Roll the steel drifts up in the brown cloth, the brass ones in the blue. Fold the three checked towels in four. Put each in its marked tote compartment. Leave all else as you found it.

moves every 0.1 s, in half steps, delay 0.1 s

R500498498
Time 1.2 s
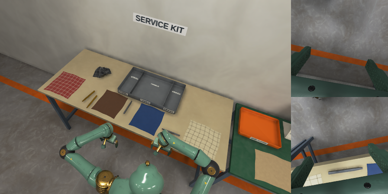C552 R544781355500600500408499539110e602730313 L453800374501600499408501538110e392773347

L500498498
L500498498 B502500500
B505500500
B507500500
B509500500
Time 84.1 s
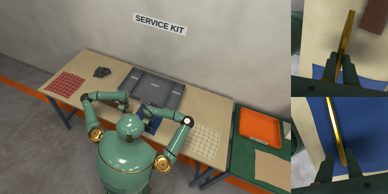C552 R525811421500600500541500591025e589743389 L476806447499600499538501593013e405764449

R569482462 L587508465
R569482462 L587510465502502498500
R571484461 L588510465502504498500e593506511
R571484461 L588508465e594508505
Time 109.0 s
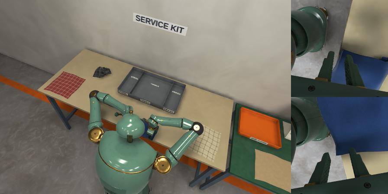C552 R531810399498600496541505591038e599741380 L482810418498600496541505591022e418759452

R474500577504500499508 L478482575504500499500
R474500577 L478482575
R476500577504500499507 L478482575504500501500
R473500579506500499500 L478482575504500499500
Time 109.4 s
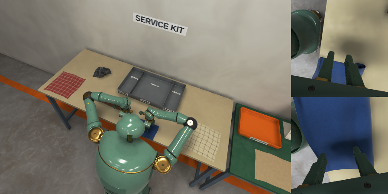C552 R525809416499600497541503591053e590741388 L477806434500600497541503591022e407761449

R474500573506500499500 L479482570506500499500
R485500544 L485490544
hold
hold
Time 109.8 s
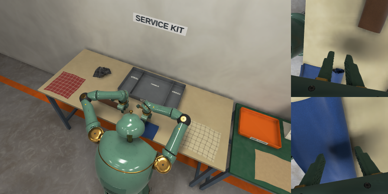C552 R520809431500600499541501591060e581742394 L473803448500600500541500591022e402761447

R500500498
R500502500500500500495
R500512502
R502522502500500500495 L500498498
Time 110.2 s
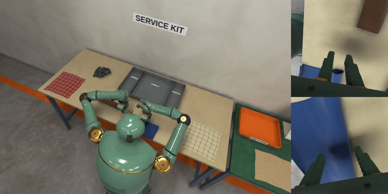C552 R521810431500600500541500591055e581742394 L473803449500600500541500591022e402761447

R504526503
R502526502
R502522500
R500516498
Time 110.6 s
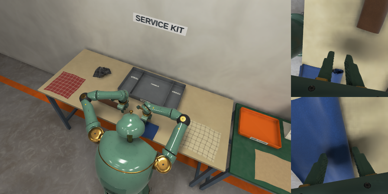C552 R521815431500600500541500591050e581746395 L473803448500600500541500591022e402761447

R500514498
R500514498
R500514500
R498512500
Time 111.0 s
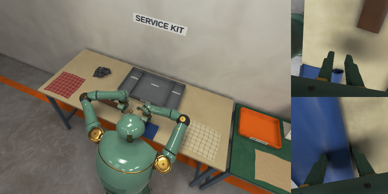C552 R521819431500600500541500591050e582748396 L473803448500600500541500591022e402761447

R498506498
R500502498
hold
R500500500500500500495
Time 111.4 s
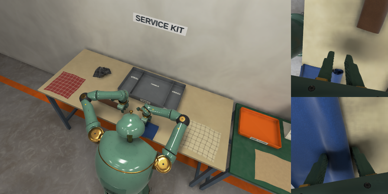C552 R521821432500600500541500591050e582749397 L473803448500600500541500591022e402761447

hold
hold
hold
R500498500500500500494
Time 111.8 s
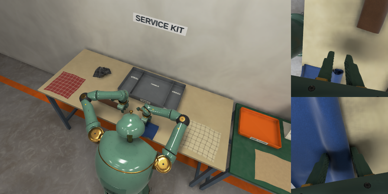C552 R521821432500600500541500591045e582749397 L473803448500600500541500591022e402761447

hold
hold
R500500500502500500494
hold
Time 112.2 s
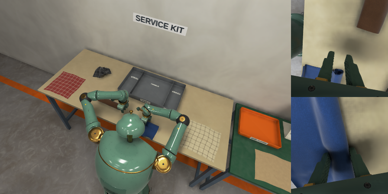C552 R521821432500600500541500591033e582749397 L473803448500600500541500591022e402761447

hold
R500500500500500500494
hold
hold
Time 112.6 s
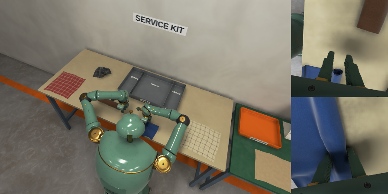C552 R521821432500600500541500591031e582749397 L473803448500600500541500591022e402761447

R500498500500500498490
R500498500500500498490
R500500500500500500490
hold
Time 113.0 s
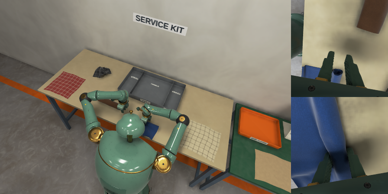C552 R521820432500600500541500591027e581749397 L473803448500600500541500591022e402761447

R500504498500500500490
R500504498500500500490
R500504498500500500491
R500504498500500500491
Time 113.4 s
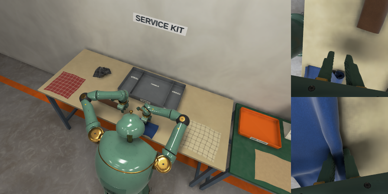C552 R521820432500600500541500591018e581748397 L473803448500600500541500591022e402761447

R500504498500500500491
R500502498
R500498500
R502494500
R502488502
R502484502
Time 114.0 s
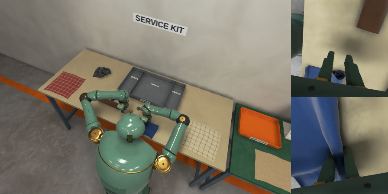C552 R522820432500600500541500591017e581748397 L473803448500600500541500591022e402761447

R502484502
R502484502
R500486502
hold
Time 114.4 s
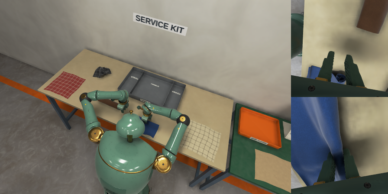C552 R522817433500600500541500591017e582747396 L473803448500600500541500591022e402761447

hold
hold
R506478513504500499500
R512460528507500497500
R513450534509500497500
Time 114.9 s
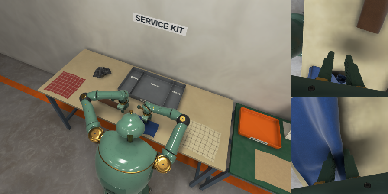C552 R522815434500600501541499591017e581746396 L473803448500600500541500591022e402761447

R514452537509500495500
R516458539509500495500
R516466539509500495500
R516468541511500498500
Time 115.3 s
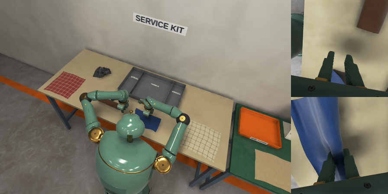C552 R526806443503600507540492591017e579741394 L473803448500600500541500591022e402761447

R516468541511500498500
R516468541509500495500
R514472537509500495500
R506486513509500497500
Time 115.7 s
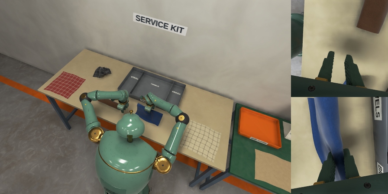C552 R529800452506599514540485590017e577738394 L473803448500600500541500591022e402761447

R496502487509500497500
R490510474509500497500
R490510472509500497500
R490514472502500498500
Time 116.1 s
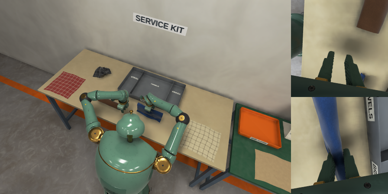C552 R529800452508598520540478589017e578737393 L473803448500600500541500591022e402761447

R488520472498500500500
R487522470496500501500
R489522470495500503500e506504499
R489522470495500503500
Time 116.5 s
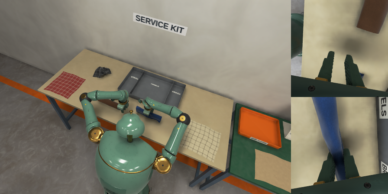C552 R527805446508597521540478589017e579738393 L473803449500600500541500591022e402761447

R489522470496500501500
R489522470496500501500
R489520470494500501500
R489516470491500503500
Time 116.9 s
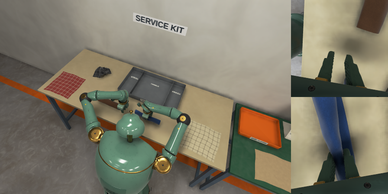C552 R524810440507598517540481590017e580740393 L473803449500600500541500591022e402761447

R488512472487500504500
R490512474487500506500
R490512474487500506500
R490510474487500506500
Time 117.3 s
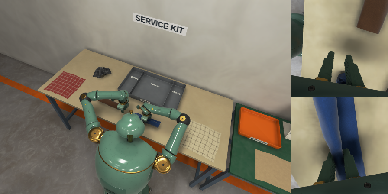C552 R522814434504600509540490591017e581743394 L473803448500600500541500591022e402761447

R490508476487500506500
R494504485491500503500
R499500494
hold
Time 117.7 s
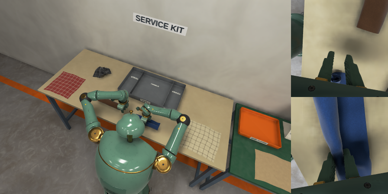C552 R520817430500600500540500591017e581745395 L473803448500600500541500591022e402761447

hold
R496496487495500503500
R491496478491500505500
R490496474489500504500
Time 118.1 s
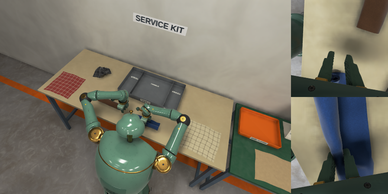C552 R520817428499600498540503591017e582746395 L473803448500600500541500591022e402761447

R490496474487500504500
R490496474489500504500
R490496474489500504500
R493496483483500505500
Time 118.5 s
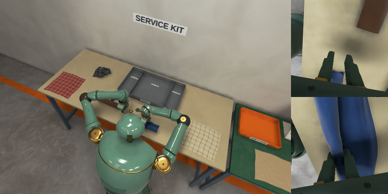C552 R518817423495599489540512591017e582747396 L473803448500600500541500591022e402761447

R495498491476500508500
R497500495476500510500
R499500496476500510500
R499498496476500510500
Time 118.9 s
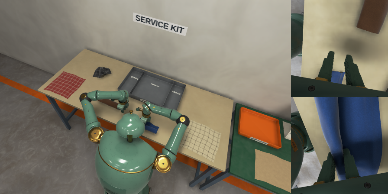C552 R517817421489595472539530587017e582751397 L473803449500600500541500591022e402761447

R498498498476502508500
R502502502483500505500
R503504505489500504500
R502502502
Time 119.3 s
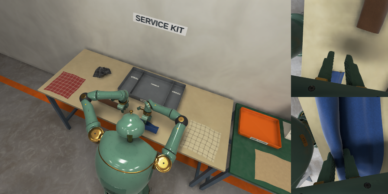C552 R517818421483589458536545581017e581756399 L473803449500600500541500591022e402761447

hold
hold
hold
R500496500498500502504
R500498500496500501510
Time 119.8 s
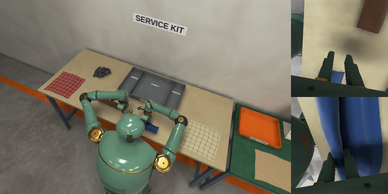C552 R517818421482588457536547581017e581757400 L473803448500600500541500591022e402761447

R502498502496500501507
R501498504496500501500
R501496504496500501504
R503496507496500501507
